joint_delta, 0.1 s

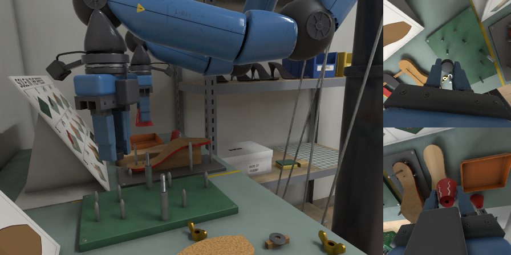R joints -2 16 93 1 -108 -5, 526 -201 953, 0 1 -100, 12 -99 -1, 43. L joints -6 27 77 0 -104 149, 593 166 961, 0 0 -100, -60 -80 0, 26. Torso joints 787. Base. Camera 561 589 1083, -22 -95 -21, -97 23 -3

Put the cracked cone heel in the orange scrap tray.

R570485519493496433487 L500500500500500500474 B500500500
